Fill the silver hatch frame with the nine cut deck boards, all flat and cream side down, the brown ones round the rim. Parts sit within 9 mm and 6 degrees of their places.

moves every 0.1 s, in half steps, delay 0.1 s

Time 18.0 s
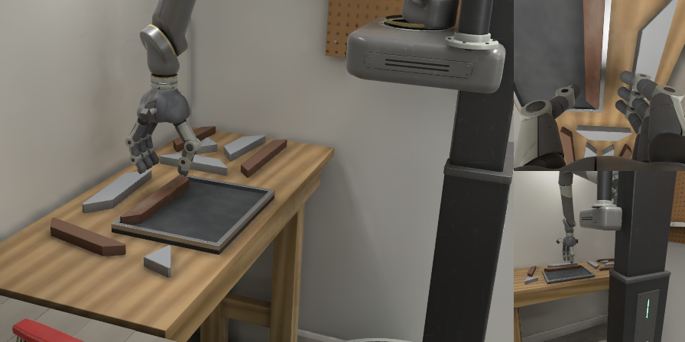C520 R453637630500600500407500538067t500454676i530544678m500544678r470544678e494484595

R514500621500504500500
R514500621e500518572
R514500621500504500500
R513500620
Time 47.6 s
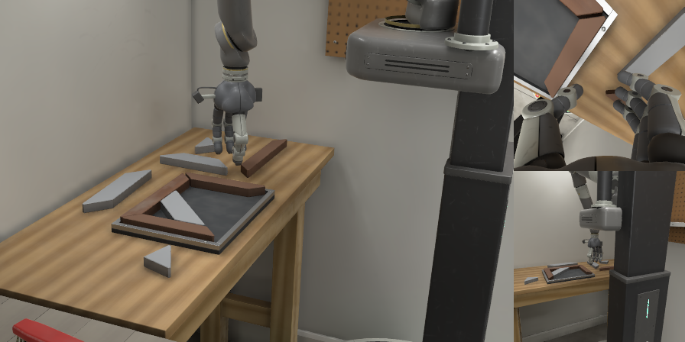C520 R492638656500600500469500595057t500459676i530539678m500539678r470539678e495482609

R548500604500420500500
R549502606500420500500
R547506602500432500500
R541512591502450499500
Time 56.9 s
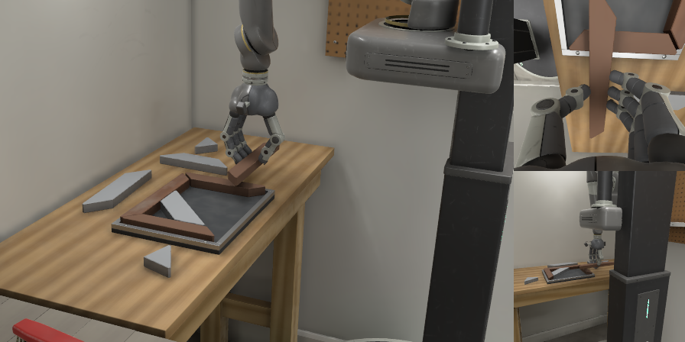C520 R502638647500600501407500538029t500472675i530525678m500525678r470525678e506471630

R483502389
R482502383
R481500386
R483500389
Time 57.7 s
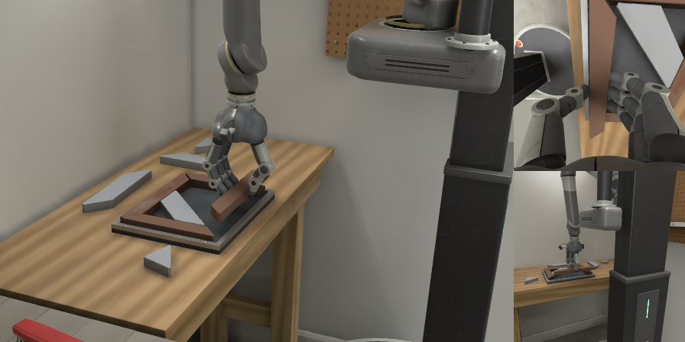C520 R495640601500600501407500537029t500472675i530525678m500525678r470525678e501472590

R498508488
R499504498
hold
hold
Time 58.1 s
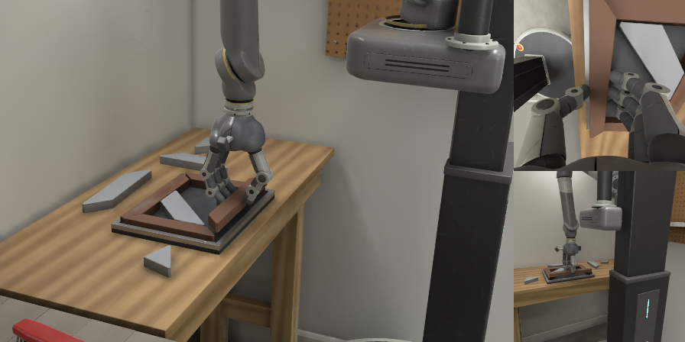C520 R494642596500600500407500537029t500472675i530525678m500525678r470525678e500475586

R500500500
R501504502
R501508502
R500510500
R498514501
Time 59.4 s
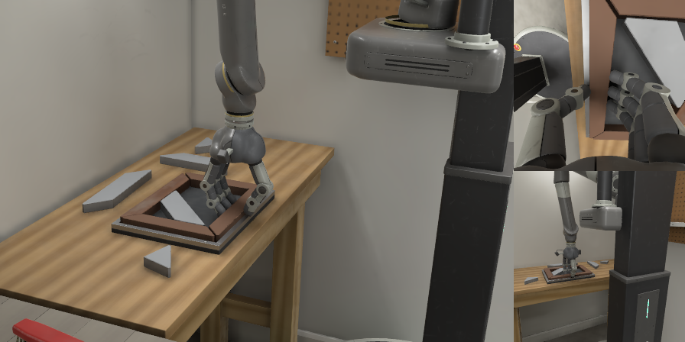C520 R494648596500600501407500537029t500472675i530525678m500525678r470525678e497481581

hold
Re502502487
Re505504475
Re507506469
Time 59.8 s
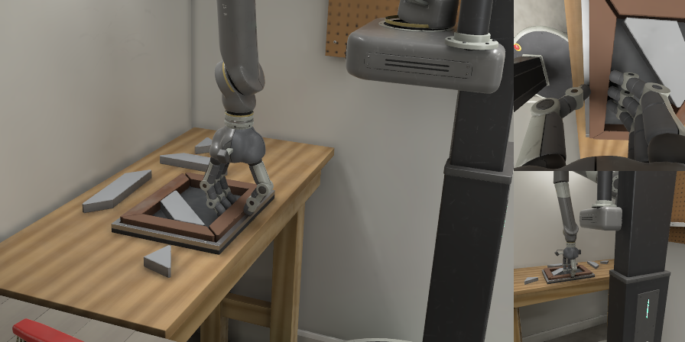C520 R494648596500600501407500537029t500472675i530525678m500525678r470525678e498481580

Re507508467
Rt500516495e509510461
R500500500t500508498i500496499m500496499r500496499e506508468
Rt500499500i500501500m500501500r500501500e502506483
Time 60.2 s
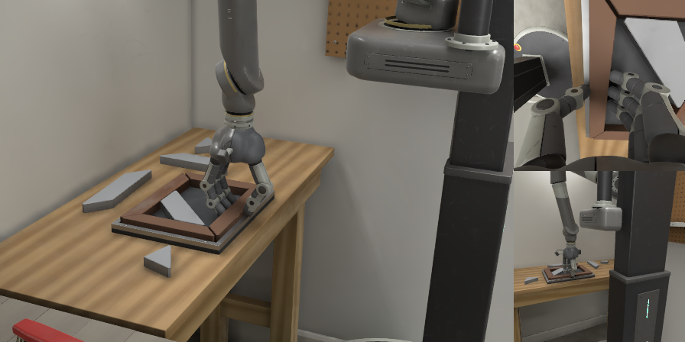C520 R494648596500600500407500537029t500472675i530525678m500525678r470525678e499483573

Rt500498500i500502500m500502500r500502500
Rt500497500i500503500m500503500r500503500
R500496500t500497500i500504500m500504500r500504500
R500494500t500491500i500509500m500509500r500509500
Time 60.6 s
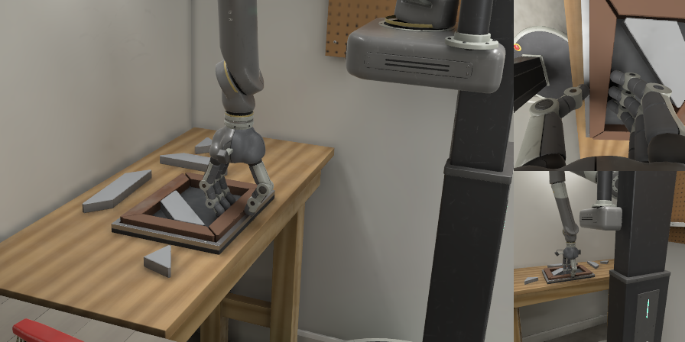C520 R494648596500600501407500537035t500470675i530527678m500527678r470527678e499483571

R501476502t500483500i500517500m500517500r500517500
R501452502t500485500i500515500m500515500r500515500
R490448532500492500500
R474464579500476500500i500505500
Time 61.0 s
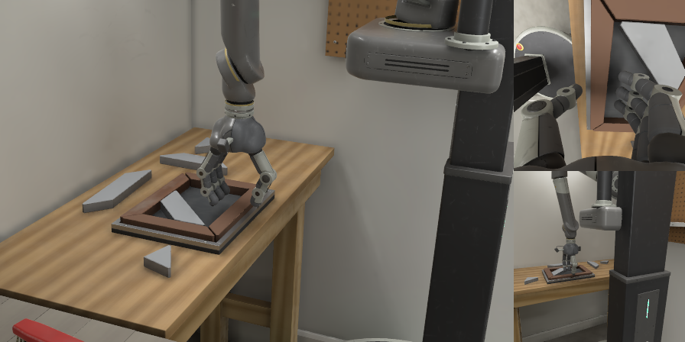C520 R494641597500600501407499536064t500455676i530543678m500543678r470543678e502477574

R462482613499456498500m500502500r500502500
R459494623499438498500
R461498624499428498500
R461498624500424500500
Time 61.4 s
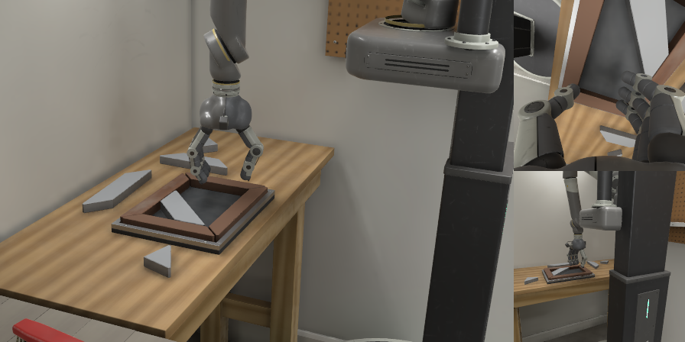C520 R486637621500600500400500499069t500453676i530546678m500545678r470545678e500473593

R459498625500424500500
R460500622500424500500
R459500621501424502500e496524579
R459500623501424502500
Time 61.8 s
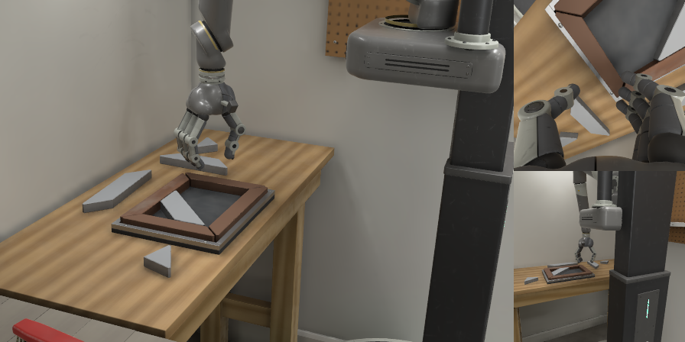C520 R477637648500600500417500444069t500453676i530546678m500545678r470545678e498477611

R461504620500430500500
R464510612500438500500
R471520587503456501500
R481528558501480502500
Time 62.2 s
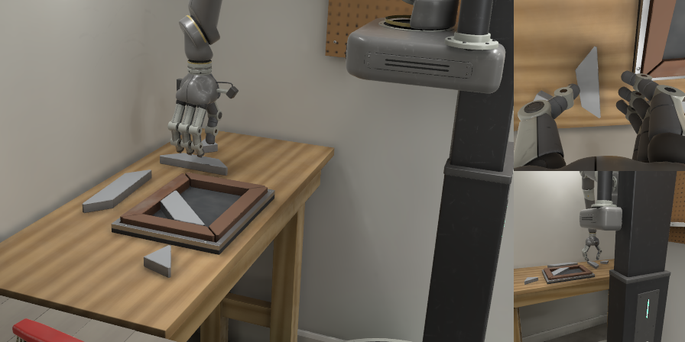C520 R469639673501600500455500411069t500453676i530546678m500545678r470545678e498484629

R489526526501494502500
R496516509
R500506500
hold
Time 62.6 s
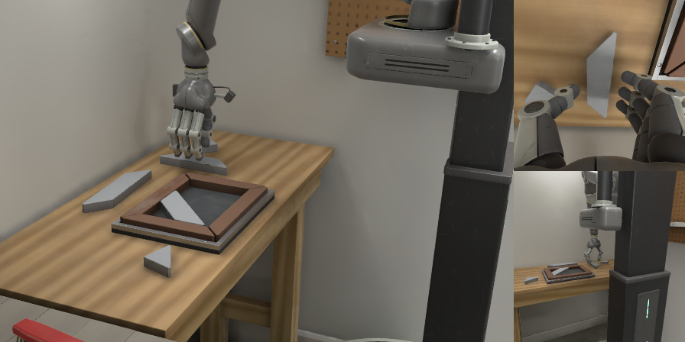C520 R467643679500600500460500408069t500453676i530546678m500545678r470545678e497491635

hold
R500502500t500501500i500499500m500499500r500499500
R500516500t500505500i500495500m500495500r500495500
R500532500
R500534500t500505500i500495500m500495500r500495500
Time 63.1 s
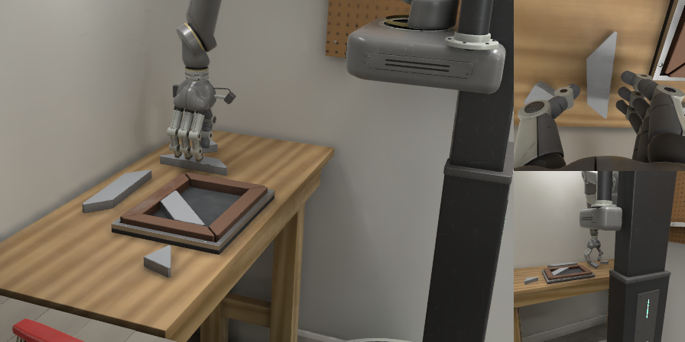C520 R467645679500600500460500408067t500454676i530545678m500544678r470544678e497492636

R500526500t500505500i500495500m500495500r500495500e494520501
R502516499t500505500i500495500m500495500r500495500
Rt500505500i500495500m500495500r500495500
R498502501t500505500i500495500m500495500r500495500
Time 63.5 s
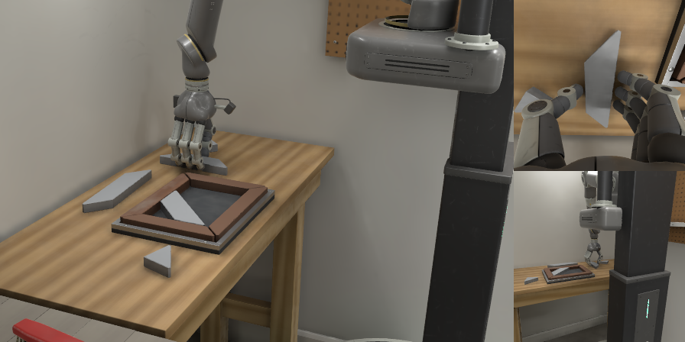C520 R467651679500600500460500408056t500459676i530538678m500538678r470538678e495497637

Rt500505500i500495500m500495500r500495500
Rt500505500i500495500m500495500r500495500
Rt500501500i500499500m500499500r500499500
R502496499t500507498i500497499m500497499r500497499
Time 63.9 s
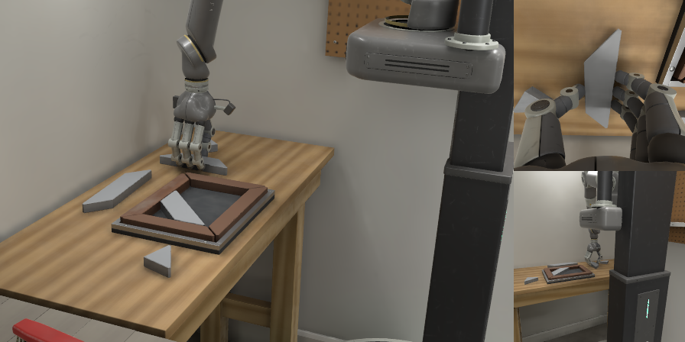C520 R467651679500600500460500408048t500463676i530534678m500533678r470534679e495497637

R502488499t500513496i500494498m500494498r500494498
R500468500t500519495i500491498m500491498r500491498
R498450501t500517495i500491498r500491498
R500446500t500517496i500490498m500490498r500490498
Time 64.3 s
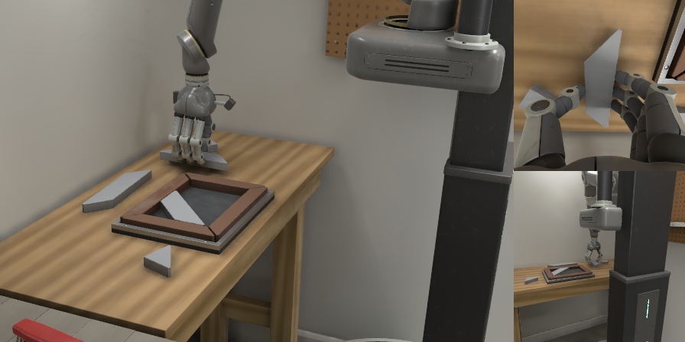C520 R467646679500600500460500408046t500464675i530533678m500533678r470533678e496494636

R500452500
R500472500
hold
hold
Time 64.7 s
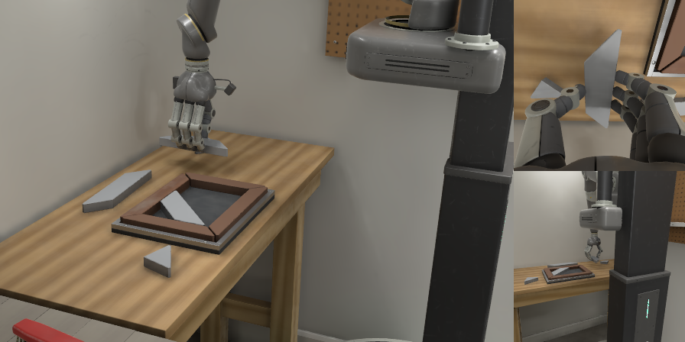C520 R467638679500600500460500408045t500464675i530533678m500533678r470533678e498487634

hold
R500498500
R504498487500502500500
R509498461500506500500
R517498430500516500500e495480455
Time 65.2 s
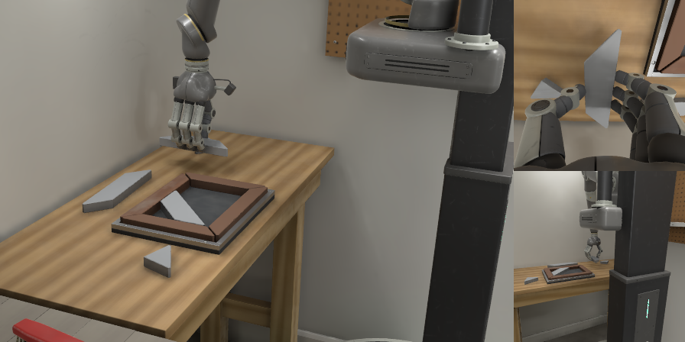C520 R467638678500600500459500409045t500464675i530533678m500533678r470533678e498487633

R524500399500532500500e493474436
R527500384500542500500e495472426
R529500379500546500500
R530498380499548498500
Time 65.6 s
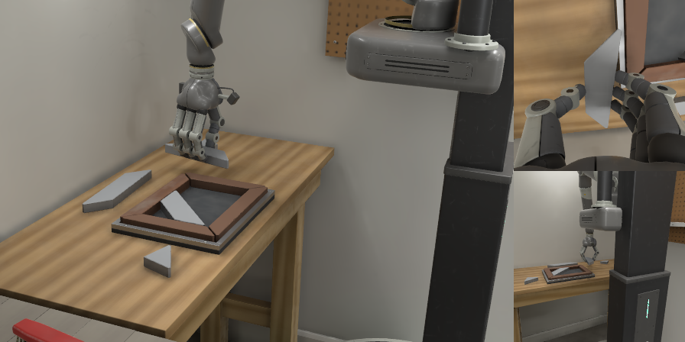C520 R472639658500600500441500420045t500464675i530533678m500533678r470533678e497481621

R531500378499548498500
R529502383500546500500
R528504390500542500500e503488433
R524506408497532499500e503496444
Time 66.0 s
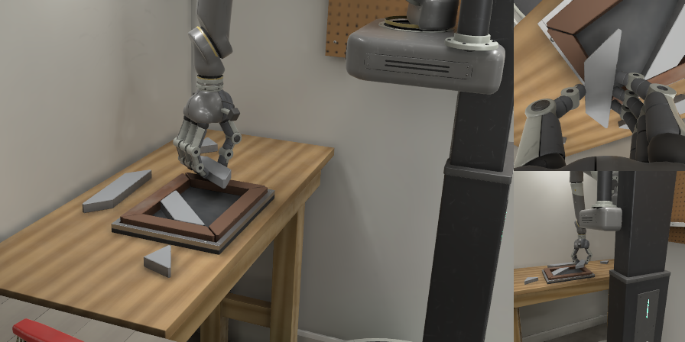C520 R478639631500600501416500446045t500464675i530533678m500533678r470533678e498476605

R517514433497516499500e499504469
R511514460499506498500e497506490
R506510486e495506503
R500506496e497504506
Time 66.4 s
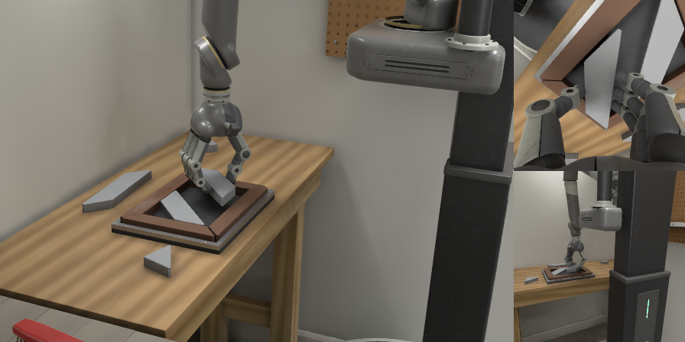C520 R482641616500600500408501461045t500464675i530533678m500533678r470533678e498476597

Re498502505
Re501500502
Re501498502
Re501498502
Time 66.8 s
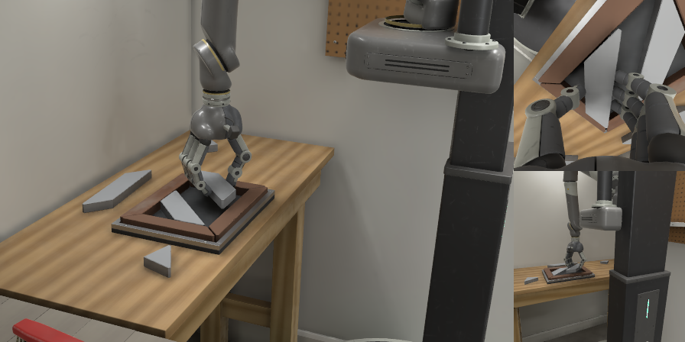C520 R482642615501600500408501460045t500464675i530533678m500533678r470533678e497477598

Re501498502
Re500500500
R500500500
R501504502
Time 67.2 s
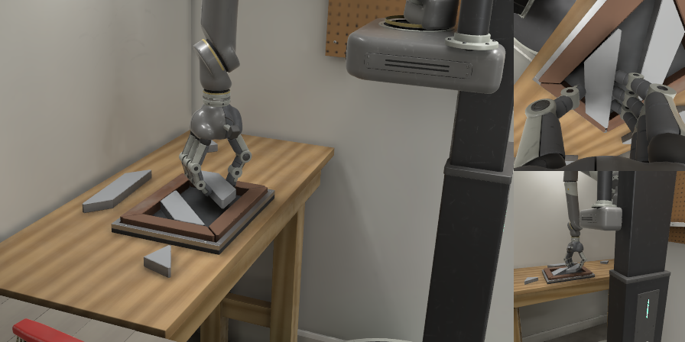C520 R482642616501600500408501460045t500464675i530533678m500533678r470533678e497477598

R501510502501500502500
R500518500
R501520502
R500520500
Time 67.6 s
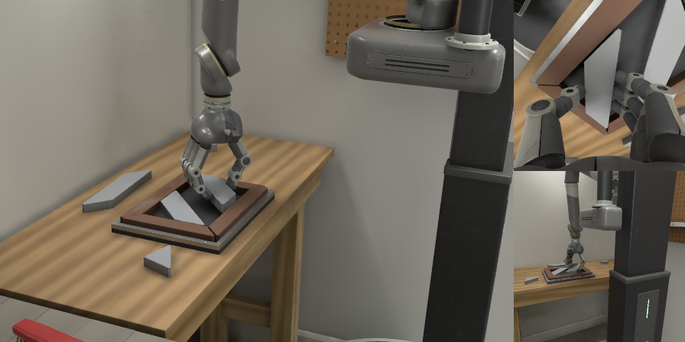C520 R482645616500600500408500460045t500464675i530533678m500533678r470533678e496478601

R500516500
R500512500
R500506500
hold
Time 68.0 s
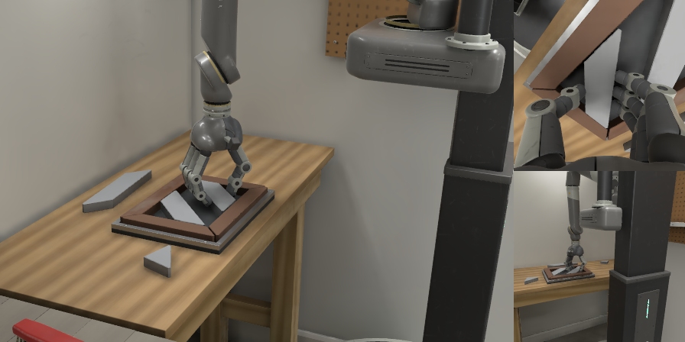C520 R482649616500600500408500460045t500464675i530533678m500533678r470533678e495482605

hold
R501500502t500513497i500493499m500493499r500493499
R501502502t500504499i500498499m500498499r500498499
Rt500499500i500501500m500501500r500501500
R500500500t500498500i500502500m500502500r500502500
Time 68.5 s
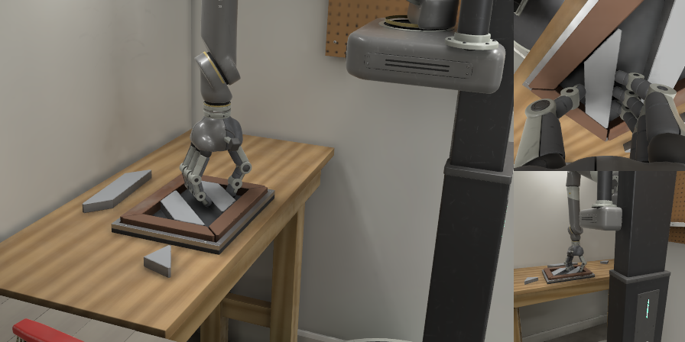C520 R482649616500600500408500460046t500464676i530533678m500533678r470533678e495482606

R500496500t500497500i500503500m500503500r500503500
R500488500t500496500i500504500m500504500r500504500
R500466500t500489500i500511500m500511500r500511500
R492448502500504500500t500491500
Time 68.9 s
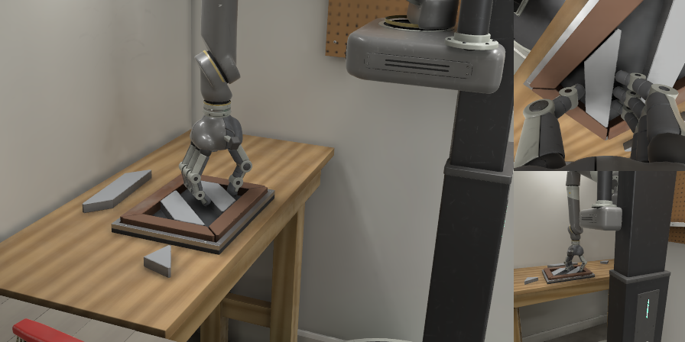C520 R482647616500600500408500460052t500461676i530536678m500536678r470536678e495481605

R447454512500514500500e512484424
R404472523500526500500e496520414
R381488531499540498500
R374494530500548500500
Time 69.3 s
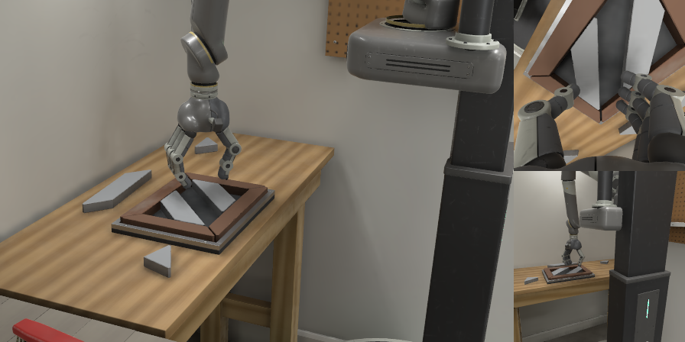C520 R472638619499600500404500470069t500453676i530545678m500545678r470545678e497478591

R374498530500552500500
R375502529501552502500e472582476
R382508530501548502500e472586490
R393512524501542502500e474584507
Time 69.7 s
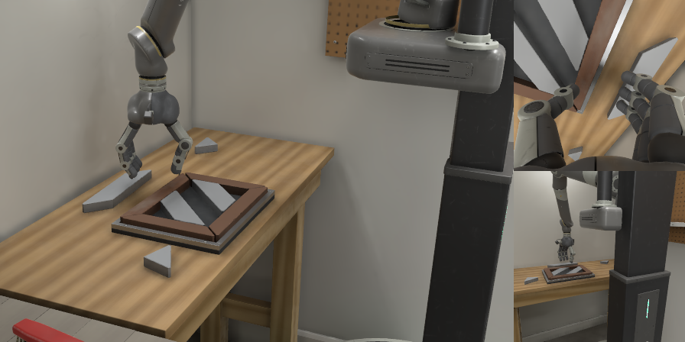C520 R444638625501600500400501508070t500452676i530546678m500546678r470546678e491494581

R421520521499528503500e480570517
R451528514499514503500e485554519
R478522505
R494512501
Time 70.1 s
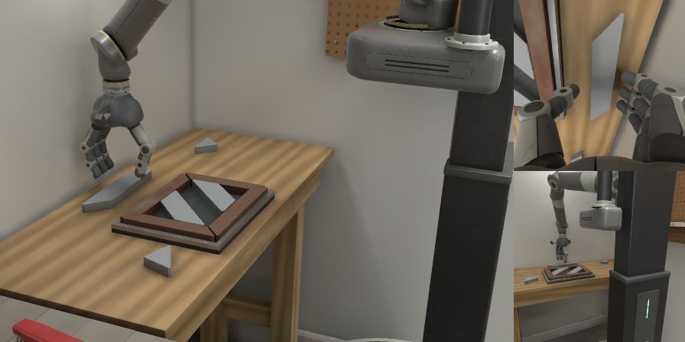C520 R426642629501600500405501530070t500452676i530546678m500546678r470546678e487511583

hold
R501502502
hold
hold
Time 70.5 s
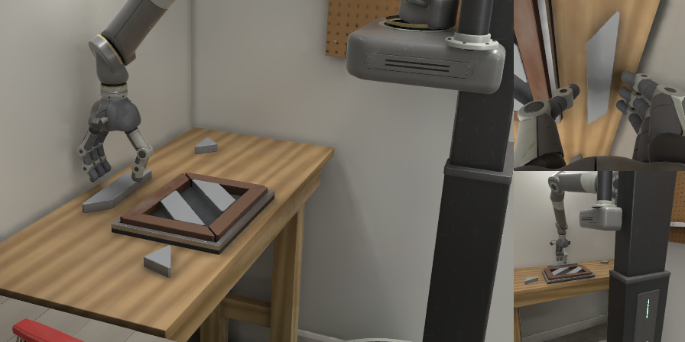C520 R425644630500600500405500530070t500452676i530546678m500546678r470546678e487512584

R501514502t500504500i500496500m500496500r500496500
R501528502t500505500i500495500m500495500r500495500
R500532500i500495500m500495500r500495500
R499526498t500505500i500495500m500495500r500495500
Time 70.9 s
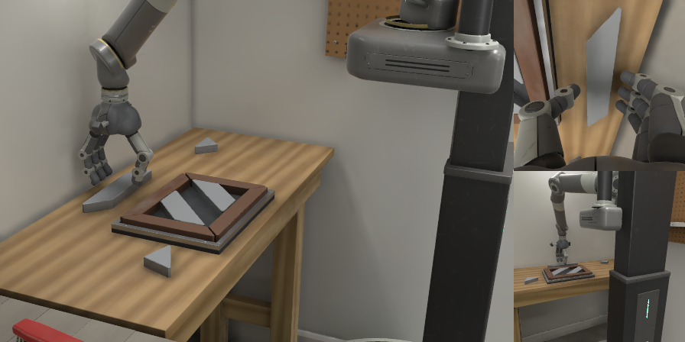C520 R425647630500600500405500530066t500454676i530543678m500543678r470543678e486514585

R500516500t500505500i500495500m500495500r500495500
R501508502t500505500i500495500m500495500r500495500
Rt500505500i500495500m500495500r500495500
Rt500505500i500495500m500495500r500495500
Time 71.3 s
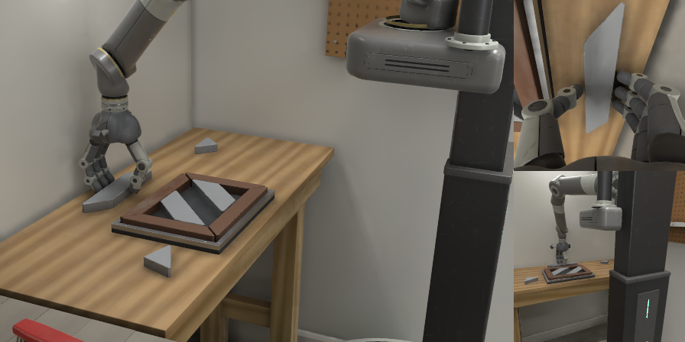C520 R425651630500600500405500530055t500459676i530538678m500538678r470538678e486517586

Rt500505500i500495500m500495500r500495500
Rt500500501i500495500m500495500r500495500
R500496500t500503500i500498500m500499500r500498500
R500488500t500510498i500496499m500496499r500496499
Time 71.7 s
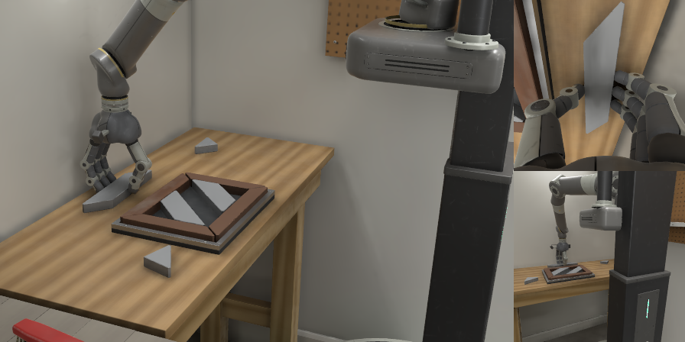C520 R425651630500600500405500530048t500462676i530533678m500533678r470533678e486517586

R500470500t500518495i500494498m500494498r500494498
R500450500t500519495i500492498m500492498r500492498
R502446499t500515496i500491498m500491498r500491498
R502454499t500510498i500491499m500492499r500491499
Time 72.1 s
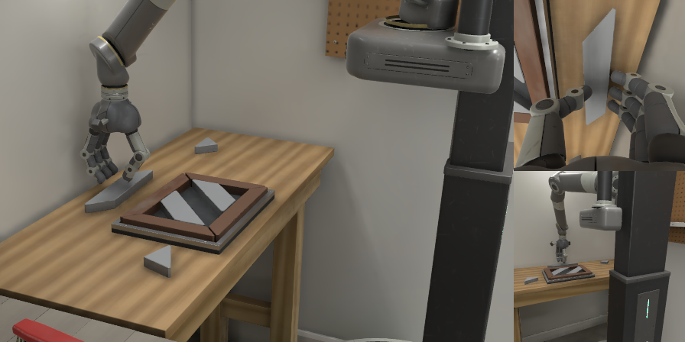C520 R425643630500600500405500530026t500477672i530527677m500527677r470527677e486512585

R500474500t500495504i500500502m500501502r500500502
Rt500496504i500499502m500500502r500499502
Rt500497504i500498502m500499502r500498502
R500500500t500501501i500496500m500496500r500496500
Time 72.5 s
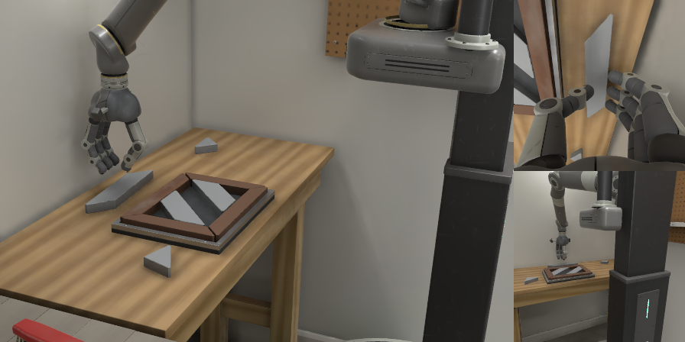C520 R425638630500600500405500530023t500478675i530523678m500524678r470523678e487507584

Rt500503501i500495500m500495500r500495500
Rt500504500i500494500m500495500r500494500
Rt500504500m500495500
Rt500505500i500495500m500495500r500495500
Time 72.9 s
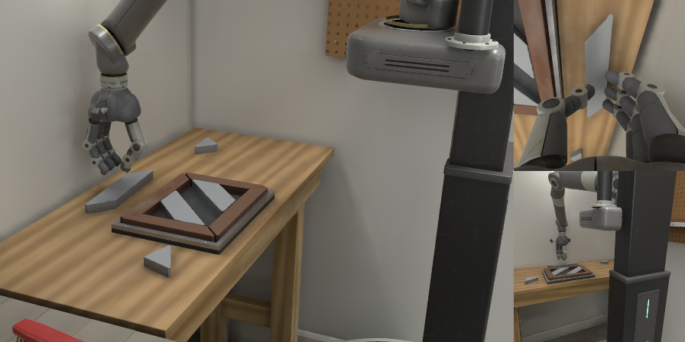C520 R425638630500600500405500530015t500480676i530517678m500519678r470517678e487507584

Rt500505500i500494500m500495500r500494500
Rt500505500i500494500m500495500r500494500
Rt500505500i500494500m500495500r500494500
Rt500497500i500505500m500502500r500505500
